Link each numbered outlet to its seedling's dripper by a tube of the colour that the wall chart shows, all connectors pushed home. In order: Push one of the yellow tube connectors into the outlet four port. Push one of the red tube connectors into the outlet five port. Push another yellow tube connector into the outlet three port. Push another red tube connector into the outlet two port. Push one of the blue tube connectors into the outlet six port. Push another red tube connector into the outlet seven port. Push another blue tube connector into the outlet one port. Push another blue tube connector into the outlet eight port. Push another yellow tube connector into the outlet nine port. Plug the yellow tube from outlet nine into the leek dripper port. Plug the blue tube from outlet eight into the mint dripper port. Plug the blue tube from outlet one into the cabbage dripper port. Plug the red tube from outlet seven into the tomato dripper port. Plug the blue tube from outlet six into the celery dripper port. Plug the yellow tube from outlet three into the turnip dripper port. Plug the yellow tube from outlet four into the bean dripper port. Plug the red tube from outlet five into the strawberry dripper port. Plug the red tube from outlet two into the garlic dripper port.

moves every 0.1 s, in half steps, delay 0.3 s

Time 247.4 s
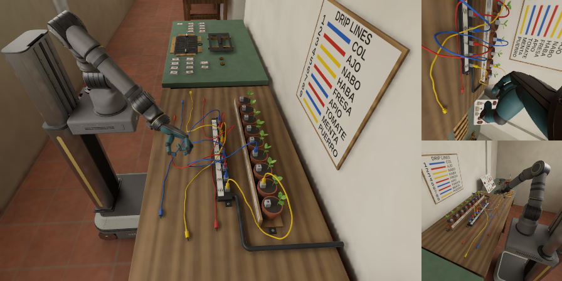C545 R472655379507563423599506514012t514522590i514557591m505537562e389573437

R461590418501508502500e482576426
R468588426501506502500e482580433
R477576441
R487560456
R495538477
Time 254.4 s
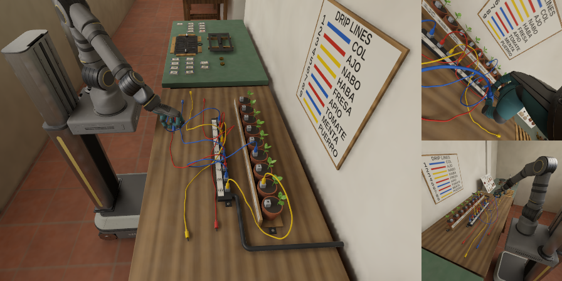C545 R470648417508599493599492489002t515529590i518549592m505538553e391563465

R609494583549512491500
R616498576549512491500
R620502571547512492500
R622504567545512493500
R624508566542512492500
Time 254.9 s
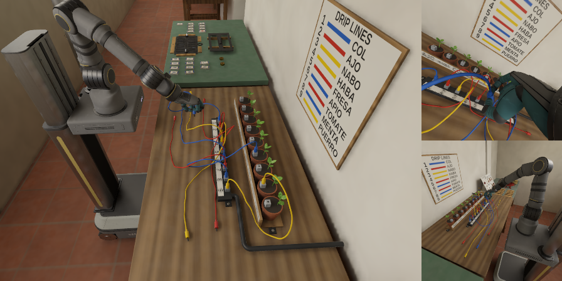C545 R490646438515595527597491478002t515529590i518549592m505538553e394566452

R626510565541510491500
R626514565540510492500
R625520563537510491500
R622528563533510493500
R615546560525508494500
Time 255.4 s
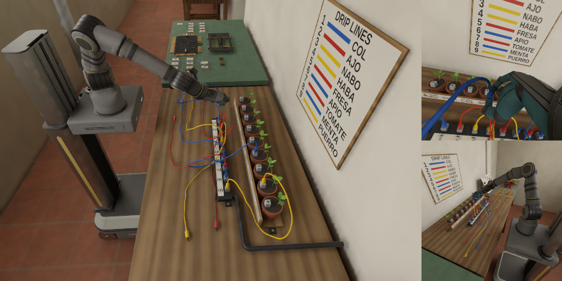C545 R516647453522581554595496469002t515528590i518549592m505538553e411577441

R603564556516506495500t503511495i500488493
R581586543
R559594529
R535586514
R517566504
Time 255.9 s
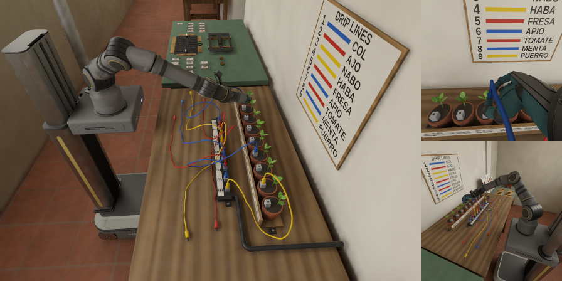C545 R539657466526570566593499464003t516528590i516549592m505538553e431593440

R506540499
Rt500508496i501493496
Rt500505498i501495498
hold
Ri501495497
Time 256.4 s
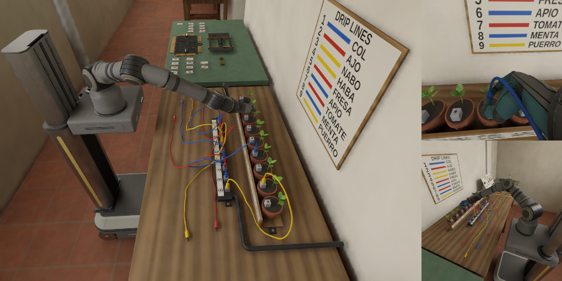C545 R544670468527570566593498463003t517528591i515549592m505538553e436604439

hold
hold
hold
R497500499
hold
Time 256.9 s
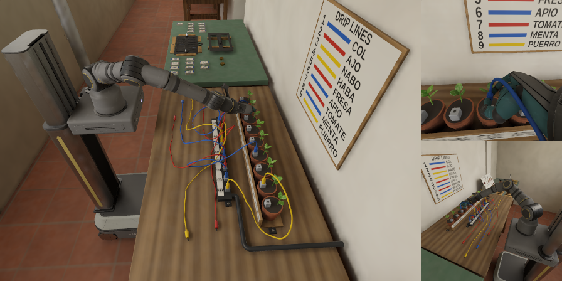C545 R544670468528570566593498463003t517527591i515549592m505538553e436604439

hold
hold
hold
hold
hold
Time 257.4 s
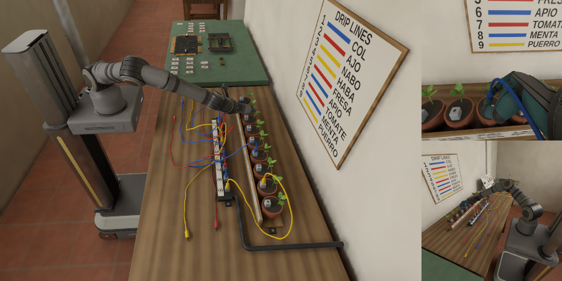C545 R543670468528570566593498463003t517527591i515549592m505538553e436604438

hold
hold
R500508500488500503500
R502514499478500507500
R503516501478500507500t499506497
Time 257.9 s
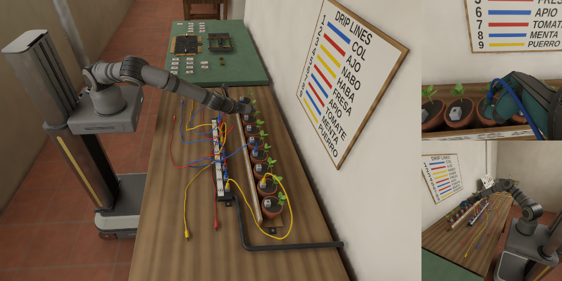C545 R543670468528570566593498463003t517527591i515549592m505538553e436604438

R502512499
R502512499t499507497i501494497
R499510498t500505498i501495498
R500508500
Rt500507497i501494497
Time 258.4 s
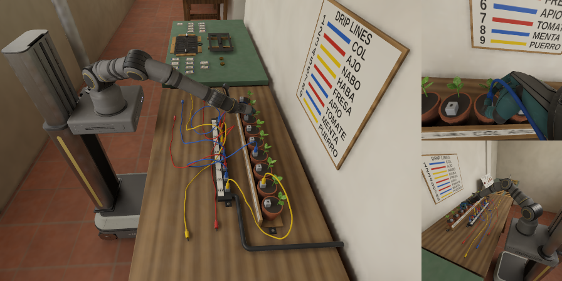C545 R544674468525578558593497463003t516528591i515549592m505538553e438602444

Rt500508496i501493496
Rt500509496i501492495
Rt500510495i502491495
Rt500511494i502490494
Rt500512494i502489494
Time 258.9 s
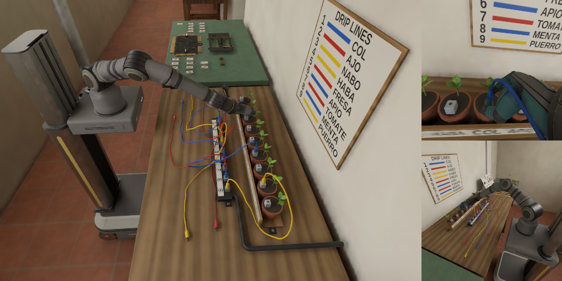C545 R544674468525578558593497463003t516528590i515549591m505538553e439602444

hold
hold
hold
R500498500
R500492500
R502488499501500502500
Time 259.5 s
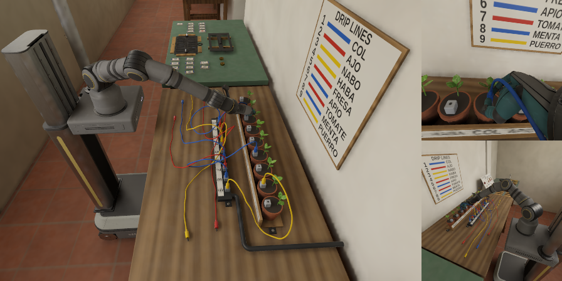C545 R544674468525578558593497463003t516528590i515549591m505538553e439602444

R502486499t500508496i502492495
R500490500t500505498i501495497
R500494500
hold
Rt500505498
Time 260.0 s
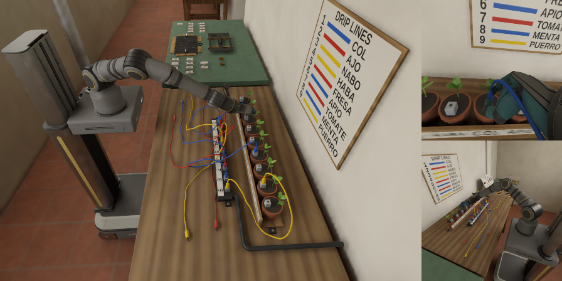C545 R544673468525578558593498463003t516528590i516549592m505538553e438601445

hold
hold
R502502499496500500500
R503504501491500501500
R503508501490500499500
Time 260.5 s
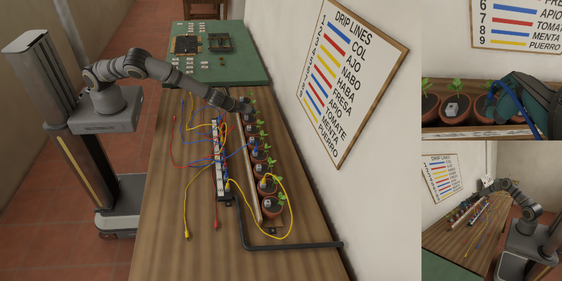C545 R544672468525578558593498463003t515528590i515549592m505538553e438601445

R502510499493500500500
R500512500
R500510500
Rt500507497i501493497
Rt500508497i501492497
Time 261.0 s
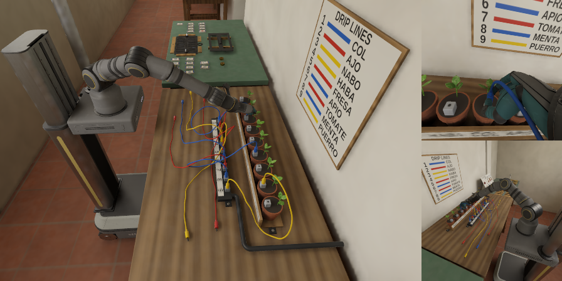C545 R544674468525580554593496464003t515528590i515549591m505538553e439600447

R500506500t500509496i502491496
Rt500510495i502490495
Rt500511494i502489494
Rt500512494
R500504500
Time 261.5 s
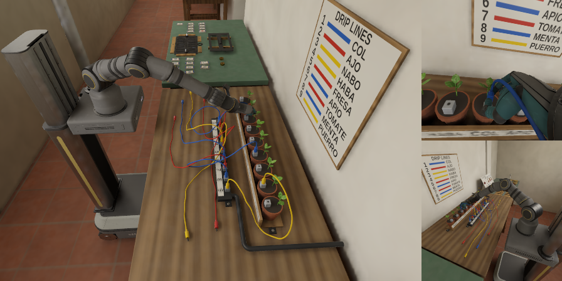C545 R544674468525580554593496464003t516528590i516549591m505538553e439601446

R500500500501500502500
R500494500
R500490500
R500488500t501510495i502490494
Rt500506497i501493496
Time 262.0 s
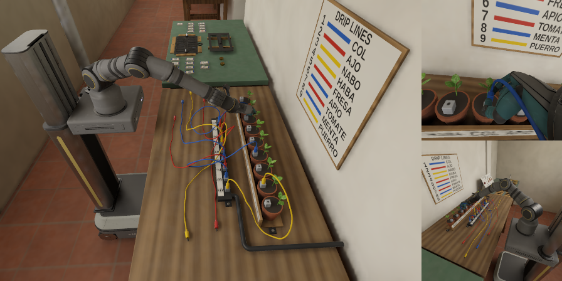C545 R544674468525580554593496464003t516528590i515549592m505538553e439601447

Rt500505498i501494497
hold
hold
R497502502499500498500
R493504504
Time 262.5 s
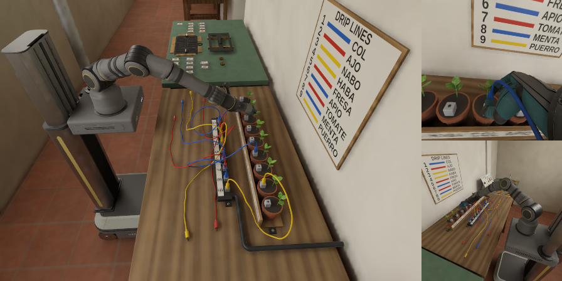C545 R544673468524580554593496464003t515528590i515549592m505538553e439600447

R492508503
R496510500
R498510501
R500510500
Rt500506497
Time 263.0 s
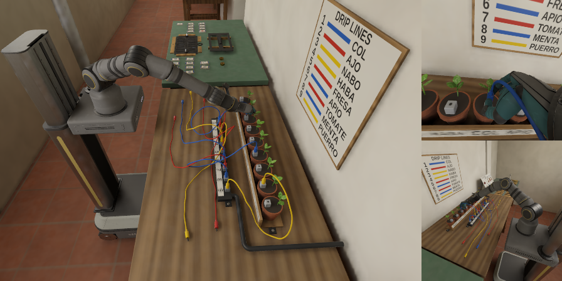C545 R543673468525580554593496463003t515528590i516549592m505538553e439600446

Rt500507497i501492496
Rt500509497i501491496
Rt501510496i502490495
Rt501511495i502489494
Rt501512494i502488493
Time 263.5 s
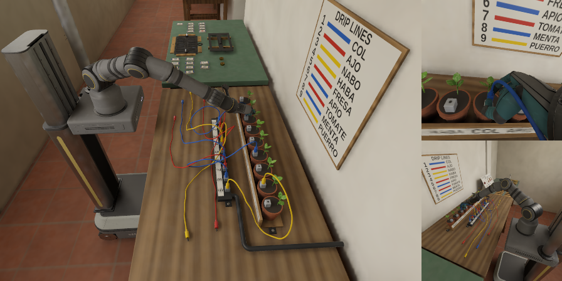C545 R543675468525580554593495463003t515528590i515549592m505538553e439601446

hold
hold
hold
hold
hold
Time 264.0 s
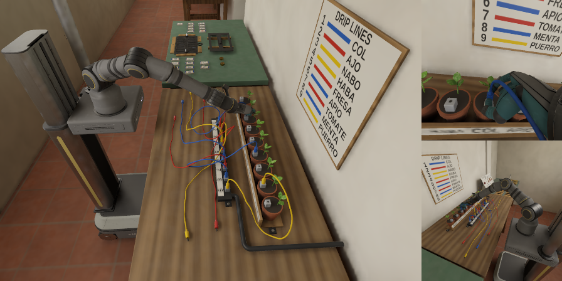C545 R543675468525580554593496464002t515528590i520548592m505538553e439601446

R504508500501500506500t503516491i498485489
R504512500501500513500t504519489i499483487
R504516500500500514500
R503516501496500512500
R501516502493504504500
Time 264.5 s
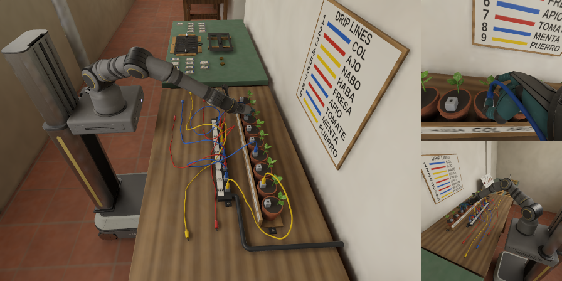C545 R543675468524581554593497464002t514528590i518548592m505538553e440600448

R498516504493506497500
R497516502499508494500
R497518502507510496500
R498518501511510503500
R498520501513510509500
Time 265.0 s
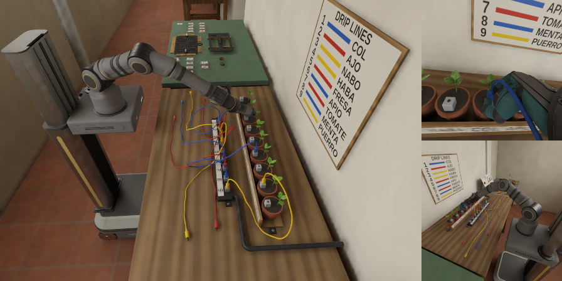C545 R544676468522583551592499461003t517528590i515549591m505538553e441599451

R499518503507510512500
R499514503500510514500
R500514504493510511500
R501514506487510506500
R499516506492510498500
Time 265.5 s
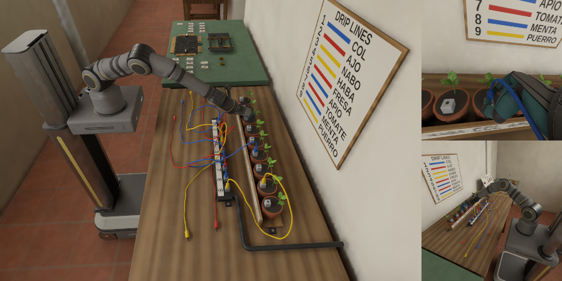C545 R544677468524580554589504455003t518528591i515549591m505538553e442599453

R498516504496510493500
R499516503501510494500
R499516503504510500500
hold
hold
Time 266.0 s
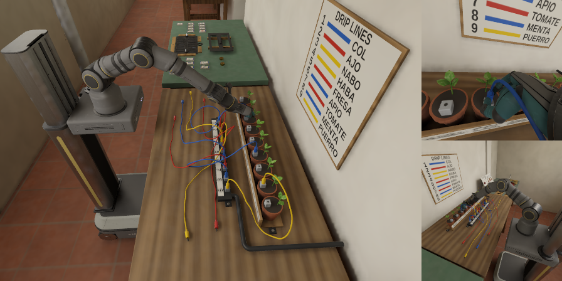C545 R544677468528583548586501448003t518528590i515549591m505538553e442597458

hold
hold
hold
hold
Rt500520488i504482488
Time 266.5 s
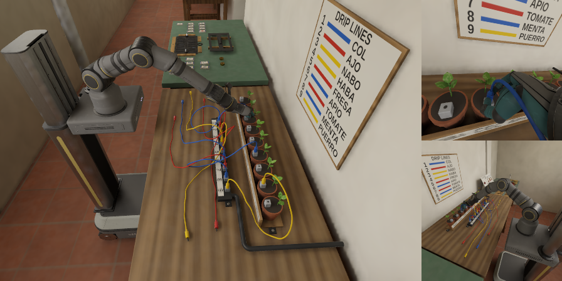C545 R544677468530582548584502445003t517528590i515549591m505538553e442597458

R499514503t499516492i503486492
R499508503500500500500t500506498i501495498
R499502503502500499500t500499500i500501500
R499500503t500498500
R498496501t500497500i500502500
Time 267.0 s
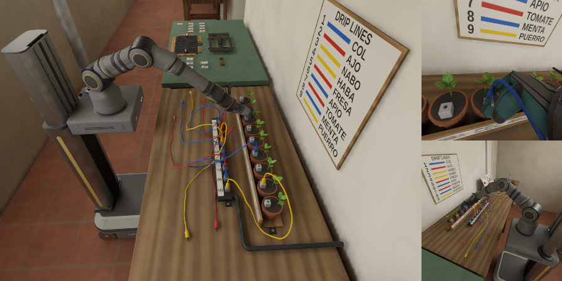C545 R544677468530582548584502445003t517528590i515549591m505538553e442596458

R494480490t500497500i500502500
R486458481t499495501i499506500m500500501
R480426475t498497500i499506500m500499505
R473402477t498498500m500498506
R469384491500498500500t498500500m500499506
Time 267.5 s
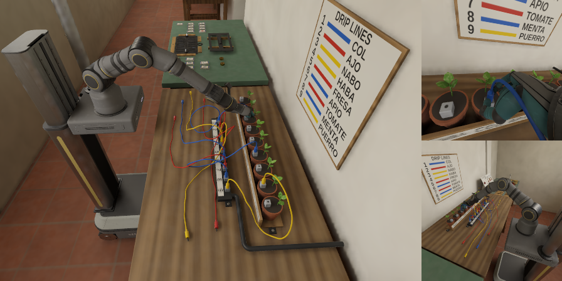C545 R543676467530582549584502445008t517524590i515552591m505538553e440594457

R465380508503494501500m500500505
R456390535506490501500t499500500
R449404558507486500500
R440426580509482499500
R435446595511480498500m500500501
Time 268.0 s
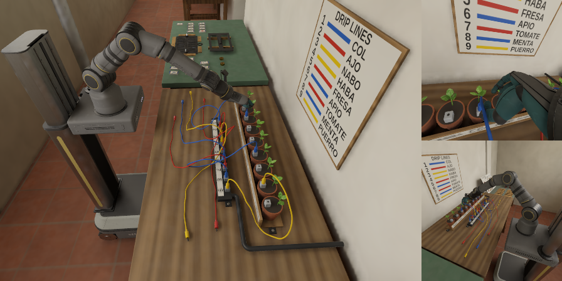C545 R537655465530581550585501447012t515522591i514557591m505536561e429580461

R431464605512480500500
R430476607512480500500
R429486608512478500500
R429492608512478500500
R429496608510478501500e466482510
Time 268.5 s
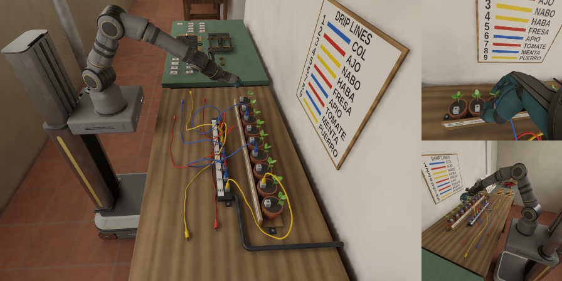C545 R524641483524577559591504458012t514522590i514557591m505536562e416570464

R430498610510480501500e469486510
R430500607510482501500e474488507
R433500604509482499500e478492499
R442500588507486500500e486494497
R452500570506488499500e491498494
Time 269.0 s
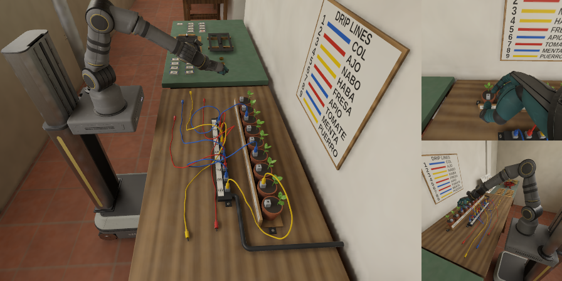C545 R508639507515573567596506472012t514522590i514557591m505536562e409567465

R471502544e496500493
R485500521503496501500e500502496
Re501500497
hold
hold
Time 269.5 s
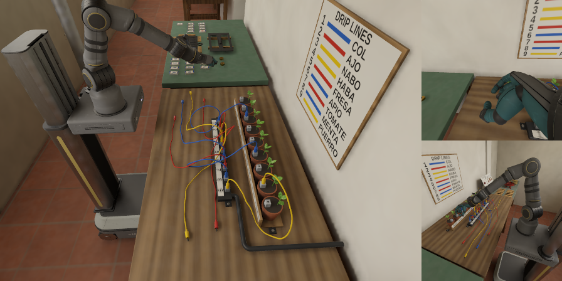C545 R498639523510570571598506480012t514522590i514557591m505536562e407566464

hold
hold
hold
R503500498
hold
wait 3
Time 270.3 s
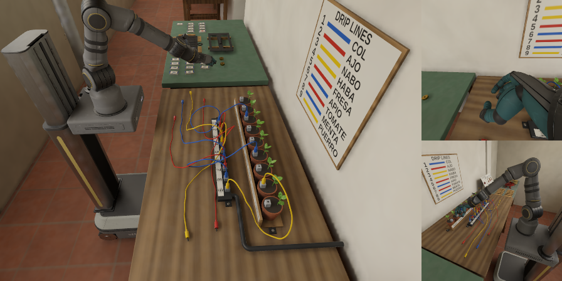C545 R498639523509569571598507481012t514522590i514557591m505536562e407566464

B500498500
B499491500
B498481500
B497471500
B496461500
B495452500
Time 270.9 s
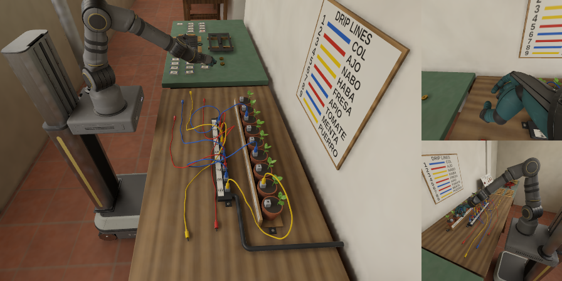C545 R498640522509570571598507481012t514522590i514557591m505536562e407566460

B494445500
B494439499
B494434499
B493430500
B493428500
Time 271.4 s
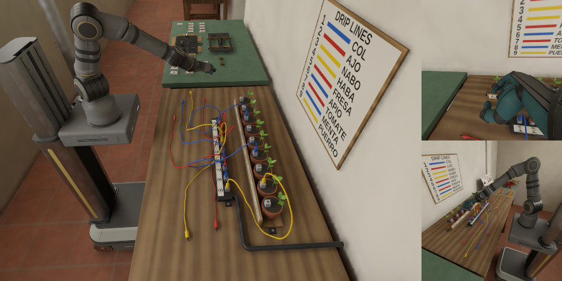C545 R496640498509569571598507481012t514522590i514557591m505536562e406566435

B493428500
B493430500
B493434500
B494438499
B494444499
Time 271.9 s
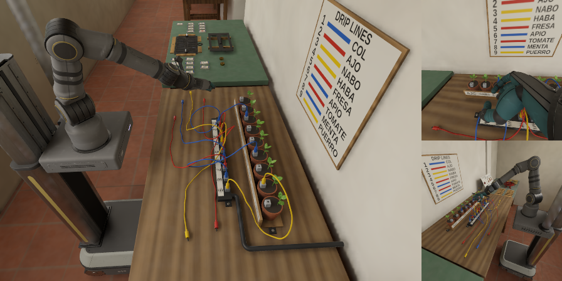C545 R495640461509569571598507481012t514522590i514557591m505536562e404566398

B495451500
B496460500
B497469500
B498479500
B499489500
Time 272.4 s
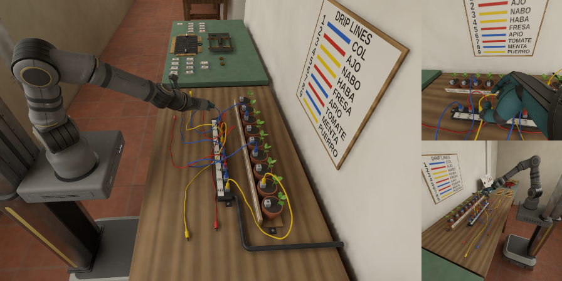C545 R493639431509569572598507481012t514522590i514557591m505536562e403566370

hold
hold
hold
hold
hold
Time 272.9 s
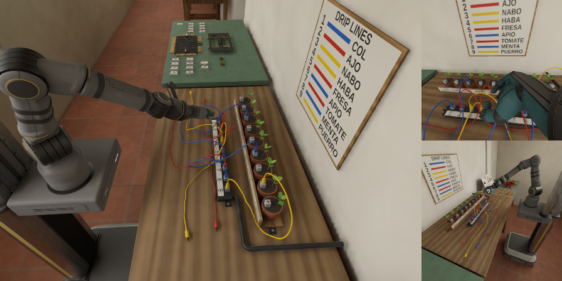C545 R493639424509569571598507481012t514522590i514557591m505536562e402566365

hold
Re505504485
hold
R498500501e507508477
R488500519e506506480
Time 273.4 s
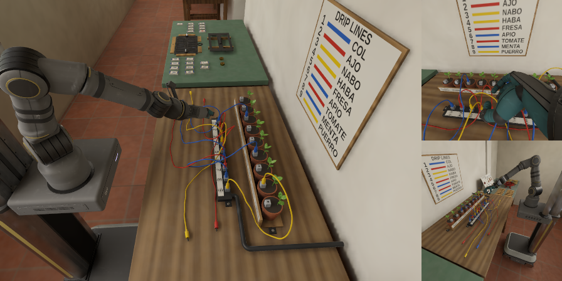C545 R493640424509569571598507481012t514522590i514557591m505536562e403566364

R476502541e510508482
R470504573502498499500e521510492
R466506597e534514502
R457510612502496499500e545518507
R447514618e551522513
